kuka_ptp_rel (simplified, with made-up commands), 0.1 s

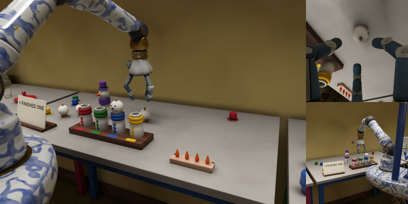R joints 15 46 -24 77 19 61 38, 538 -280 116, -1 -1 -100, 17 -99 1, 62, tips 0 -39 146, 34 19 146, -34 20 146. Torso joints 473. Base. Camera -375 -398 392, 95 8 -31, 7 -100 -4

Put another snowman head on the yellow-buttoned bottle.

PTP_REL {A1 -0.01, A2 0.94, A3 -0.07, A4 -0.23, A5 0.55, A6 -0.68, A7 1.24}
GRIP(61.6)
